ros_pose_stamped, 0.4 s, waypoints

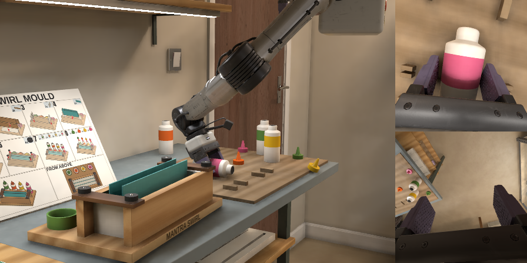R 250 -500 516, 0 0 -100, -49 -87 0, 94. L 362 258 32, -50 9 -86, 20 98 -1, 66. Base. Camera -35 1707 388, 29 -94 -16, -96 -30 0
right_pose: {position: {x: 0.2496, y: -0.5002, z: 0.5161}, orientation: {x: 0.967, y: -0.253, z: 0.000, w: 0.001}}
right_gripper: {position: 0.0940}
left_pose: {position: {x: 0.3624, y: 0.2576, z: 0.0319}, orientation: {x: -0.098, y: -0.960, z: -0.023, w: 0.260}}
left_gripper: {position: 0.0658}
base: {forward: 0.0000, left: 0.0000, turn_left: 0.000}

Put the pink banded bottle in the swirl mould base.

right_pose: {position: {x: 0.2497, y: -0.5002, z: 0.5162}, orientation: {x: 0.968, y: -0.253, z: 0.003, w: -0.001}}
left_pose: {position: {x: 0.3790, y: 0.2539, z: 0.0703}, orientation: {x: -0.096, y: -0.961, z: -0.023, w: 0.257}}
base: {forward: 0.0001, left: 0.0006, turn_left: 0.000}
